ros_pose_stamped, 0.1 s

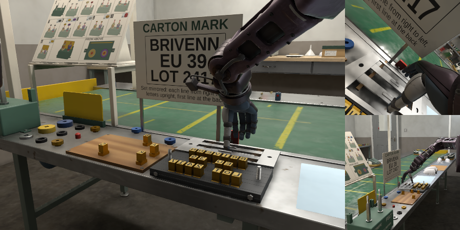R 530 -199 35, -4 1 -100, 100 2 -4, 78, tips 12 -6 104, 18 86 105, 3 83 107, -11 86 103, -23 82 89. Base. Camera -54 -371 242, 84 48 -24, 49 -87 -1
pose: {position: {x: 0.5303, y: -0.1985, z: 0.0349}, orientation: {x: -0.700, y: -0.714, z: 0.011, w: 0.015}}
gripper: {position: 0.0775}
thumb: {thumb_x: 0.0124, thumb_y: -0.0060, thumb_z: 0.1045}
index: {index_x: 0.0178, index_y: 0.0856, index_z: 0.1052}
middle: {middle_x: 0.0033, middle_y: 0.0827, middle_z: 0.1069}
ring: {ring_x: -0.0107, ring_y: 0.0860, ring_z: 0.1025}
little: {little_x: -0.0235, little_y: 0.0818, little_z: 0.0887}
base: {forward: 0.0000, left: 0.0000, turn_left: 0.000}

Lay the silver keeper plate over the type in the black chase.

pose: {position: {x: 0.5314, y: -0.1987, z: 0.0327}, orientation: {x: -0.699, y: -0.715, z: 0.013, w: 0.015}}
gripper: {position: 0.0806}
thumb: {thumb_x: 0.0125, thumb_y: -0.0105, thumb_z: 0.1034}
index: {index_x: 0.0177, index_y: 0.0891, index_z: 0.1041}
middle: {middle_x: 0.0033, middle_y: 0.0896, middle_z: 0.1050}
ring: {ring_x: -0.0106, ring_y: 0.0892, ring_z: 0.1020}
little: {little_x: -0.0231, little_y: 0.0859, little_z: 0.0865}
